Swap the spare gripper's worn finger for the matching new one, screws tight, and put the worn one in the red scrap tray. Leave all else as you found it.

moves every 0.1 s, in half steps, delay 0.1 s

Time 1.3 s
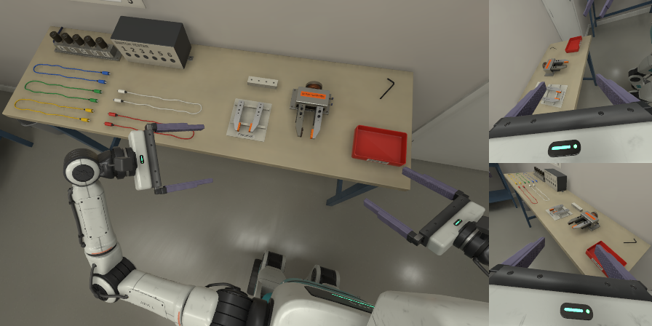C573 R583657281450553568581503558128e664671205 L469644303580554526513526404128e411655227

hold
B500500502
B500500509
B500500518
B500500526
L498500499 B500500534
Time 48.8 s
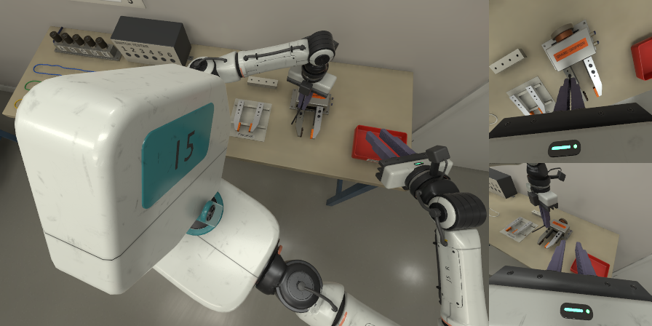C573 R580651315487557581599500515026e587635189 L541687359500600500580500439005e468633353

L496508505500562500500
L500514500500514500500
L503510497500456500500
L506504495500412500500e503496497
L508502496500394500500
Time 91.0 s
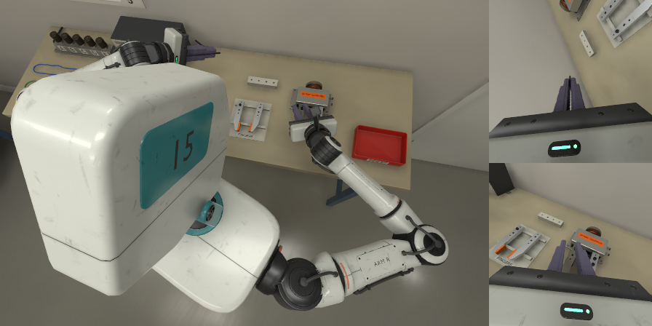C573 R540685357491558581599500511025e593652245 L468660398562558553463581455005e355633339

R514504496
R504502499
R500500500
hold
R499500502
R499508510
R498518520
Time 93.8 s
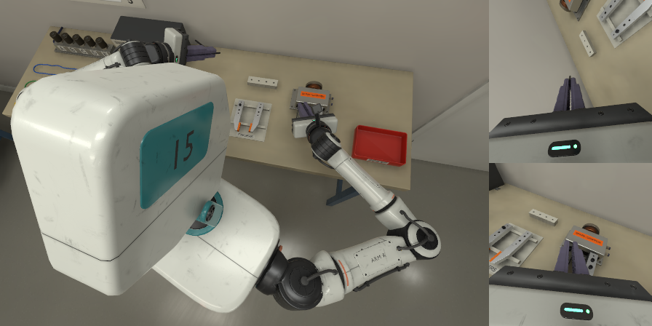C573 R542691363492558581600500510009e592655247 L468660398562558553463581455005e355633339

R497468501
R493470502500498500500
R472480508500494500500e498484518
R450494514500490500500
R422510522500484500500
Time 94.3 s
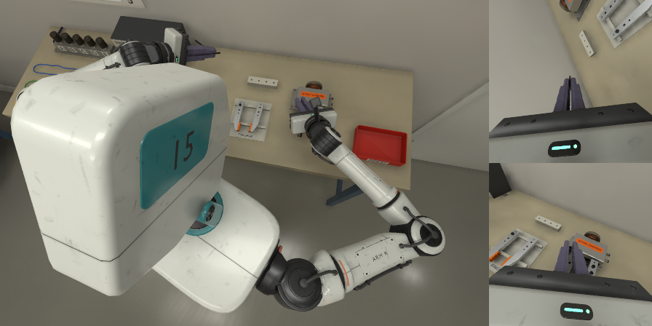C573 R538684364489558581599500513008e592651250 L468660398562558553463581455005e355633339

R401522528500478500500
R391528529500476500500e465518567
R389528528500476500500e461514565
R395524528502476501500e458514560
R405522523502478501500e458512554
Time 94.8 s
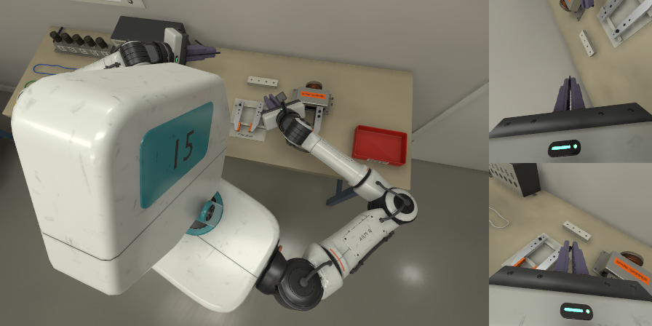C573 R506691373471558576593500536008e581655270 L468660398562558553463581455005e355633339

R430518516500486500500
R457512510500492500500
R482506503
hold
R500498500500498500500
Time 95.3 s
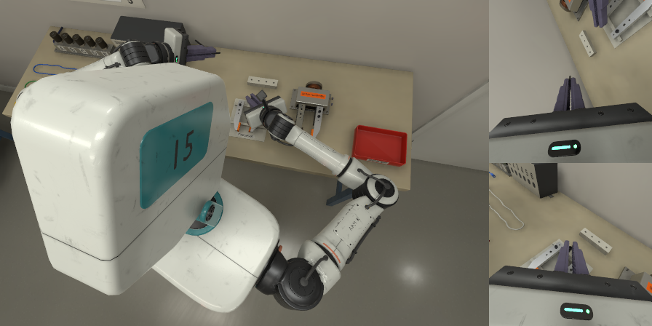C573 R496694375465558574590500543008e576657276 L468660398562558553463581455005e355633339

hold
R502500501
R500502500
R487502494
R471502487
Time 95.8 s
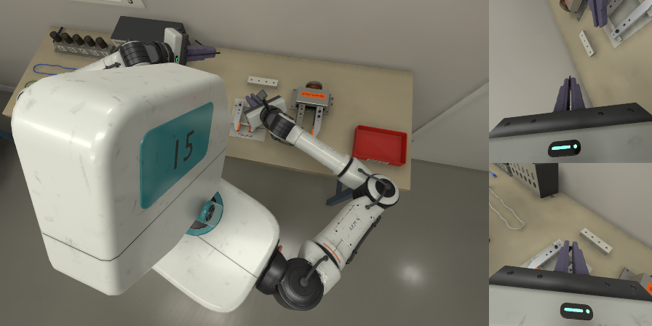C573 R495694375465558573590500543008e576657276 L468660398562558553463581455005e355633339

R457502478
R447504475
R462508482
R480510490
R493512496499500502500
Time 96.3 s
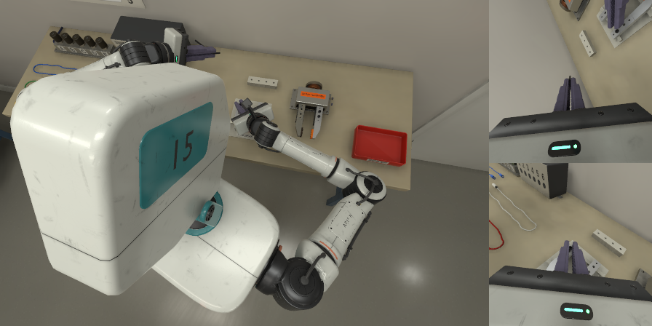C573 R485695370465558574590500543009e571661279 L467660398562558553463581455005e355633339

R498510499
R500510500e500498500
R500512500
R500508500
hold
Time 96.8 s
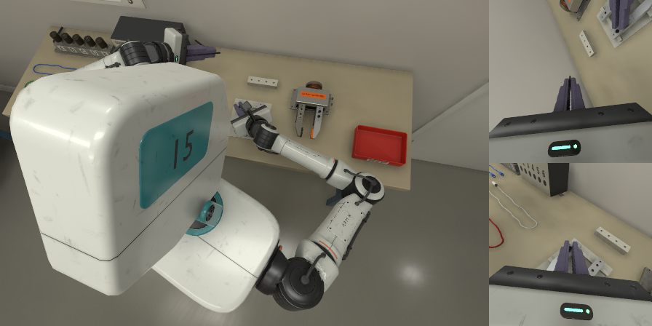C573 R484699370465558573590500543008e571663279 L468660398562558553463581455005e355633339

hold
R500504500
R500510500
R500510500
R500508500500500500513
hold
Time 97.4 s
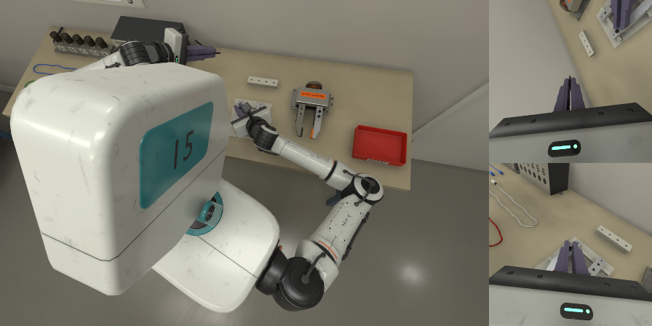C573 R484700370465558574590500543008e570664278 L468660398562558553463581455005e355633339

hold
hold
hold
hold
hold
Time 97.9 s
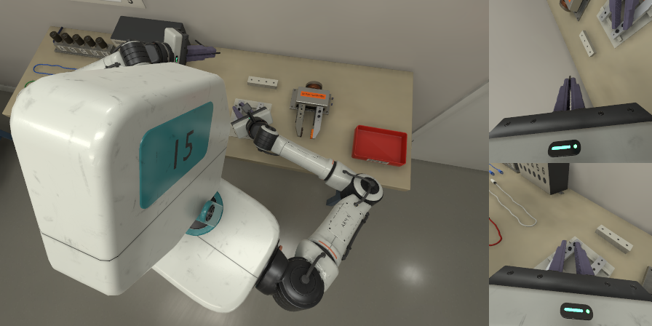C573 R484701370465558574590500543021e570664278 L468660398562558553463581455005e355633339

hold
R500494500
R500488500
R503480499
R507472498500502500518
R526470491498510499500
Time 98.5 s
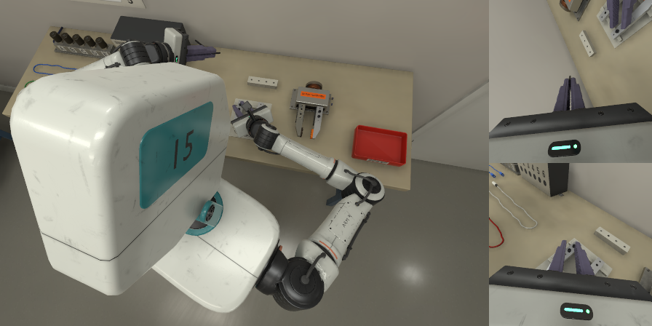C573 R485697369465558574590500543021e571663278 L468660398562558553463581455005e355633339

R550472482495518496500
R577476474492526498500e530478478
R597482465490534497500e537476470
R607484460490538497500e537480463
R611486459490540499500e533482462
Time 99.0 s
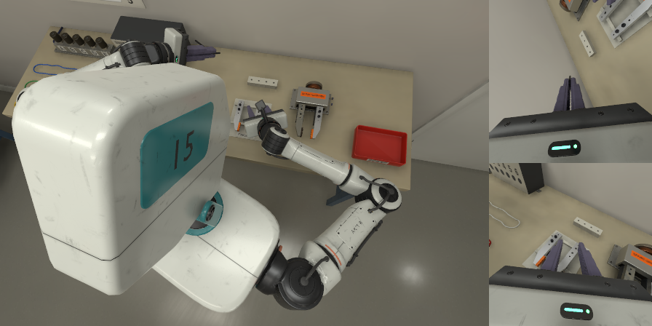C573 R504690362484563576598500521039e578658274 L468660398563558553463581455005e355633339

R614486458488540498500
R610486457488540498500
R598492459489536501500
R584498465491530501500
R560502477494522500500
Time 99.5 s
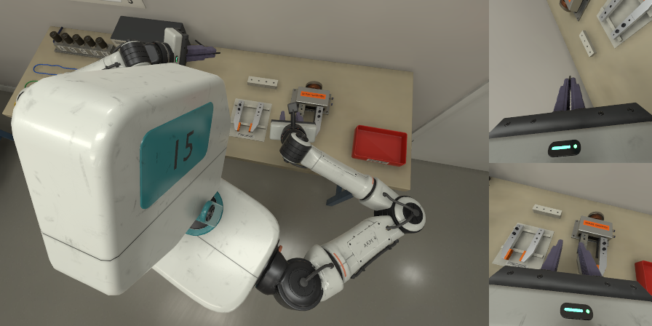C573 R533687351510570571599501485039e586654262 L468660398563558553463581455005e355633339

R533504487496512499500e505490491
R514504496496506499500
R504502499498502499500
hold
hold
R501510504
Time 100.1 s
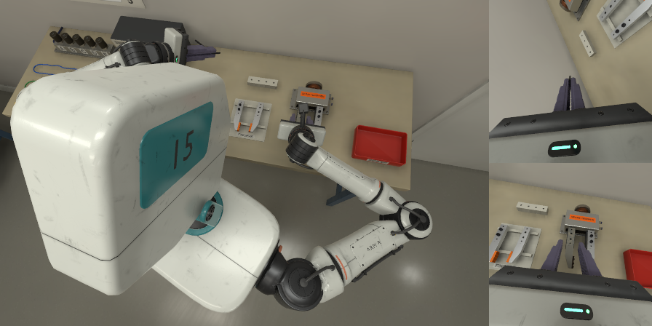C573 R539688348516572567597500477039e588652259 L468660398562558553463581455005e355633339

R503522509
R505532512
R502536513
R501528509
R501516503
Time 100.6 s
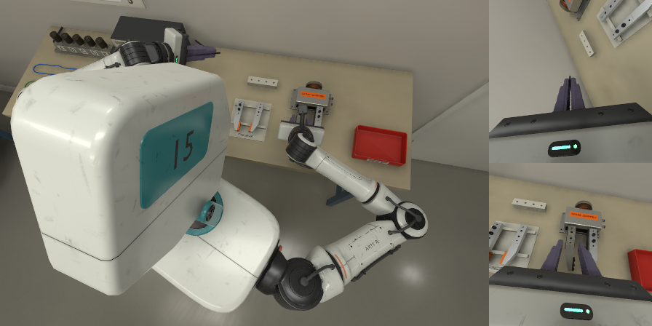C573 R540694351516572567597500477039e587655259 L468660398562558553463581455005e355633339

R500506500
hold
hold
R500500500500500500461
hold
hold
